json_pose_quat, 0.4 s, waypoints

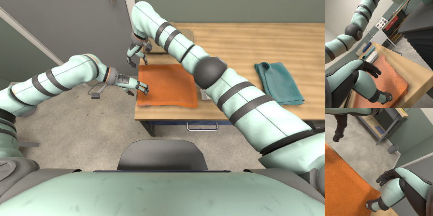R 559 113 863, 0 -24 -97, 0 97 -24, 50, tips 12 8 105, 18 70 106, 3 71 105. L 393 105 862, 0 -25 -97, 0 97 -25, 50, tips 12 -8 105, 18 -71 106, 3 -71 105. Base. Head 0 57. Camera 158 2 1284, 37 0 -93, 0 -100 0
{"right": {"position": [0.559, 0.113, 0.863], "rotation": [0.000, 0.000, 0.992, -0.123], "gripper": 0.050, "thumb": [0.012, 0.008, 0.105], "index": [0.018, 0.070, 0.106], "middle": [0.003, 0.071, 0.105]}, "left": {"position": [0.393, 0.105, 0.862], "rotation": [0.002, 0.001, 0.992, -0.125], "gripper": 0.050, "thumb": [0.012, -0.008, 0.105], "index": [0.018, -0.071, 0.106], "middle": [0.003, -0.071, 0.105]}, "base": [0.000, 0.000, 0.000], "head": [0.000, 1.000]}

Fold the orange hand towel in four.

{"right": {"position": [0.558, 0.115, 0.829], "gripper": 0.053, "thumb": [0.013, 0.007, 0.105], "index": [0.018, 0.072, 0.106], "middle": [0.003, 0.072, 0.105]}, "left": {"position": [0.392, 0.114, 0.829], "rotation": [-0.003, 0.001, 0.993, -0.122], "gripper": 0.055, "thumb": [0.013, -0.006, 0.105], "index": [0.018, -0.072, 0.106], "middle": [0.003, -0.072, 0.105]}, "head": [-0.002, 0.999]}
